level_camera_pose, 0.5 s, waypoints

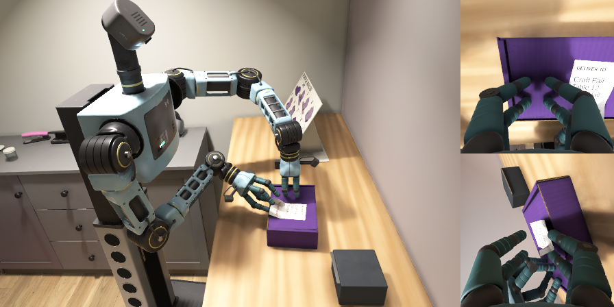R 67 688 855, 79 44 -42, -27 87 41, 31, tips 18 -24 131, 19 24 131, -19 25 132, -19 -23 131. L 144 712 931, 4 100 -2, -19 -1 -98, 20, tips 19 19 130, 19 -17 129, -19 -17 129, -19 18 129. Base. Camera 1643, -5 51 86, 100 9 0
R517672464579544458473587541031t500500500i500500500m500500500r500500500 L536678483504600498481499402020t500500500i500500500m500500500r500500500 B500500500

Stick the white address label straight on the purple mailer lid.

R517672463581543461478584549031i500501500m500498499 L536681483502600500481500402028t500503502i500495502m500495502r500503501
